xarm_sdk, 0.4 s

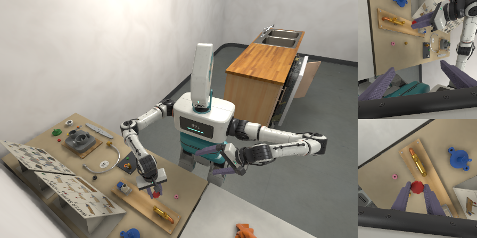R 511 -48 161, -2 0 -100, 74 -67 -1, 36. L 332 142 315, 8 -78 -63, 8 -62 78, 128. Base. Camera 825 302 1033, -65 -39 -65, -48 88 -5
right.set_servo_cartesian([511.2, -47.6, 161.0, -179.3, 0.8, 47.7])
right.set_gripper_position(241)
left.set_servo_cartesian([332.1, 142.5, 315.2, 128.8, 0.8, 6.5])
left.set_gripper_position(850)
base.move(0.0, 0.0, 0.0)

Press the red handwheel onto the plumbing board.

right.set_servo_cartesian([545.8, 14.0, 156.0, -179.9, 0.3, 44.8])
right.set_gripper_position(0)
left.set_servo_cartesian([332.0, 142.8, 315.1, 128.8, 0.8, 6.5])
base.move(-0.1, 0.0, 0.0)
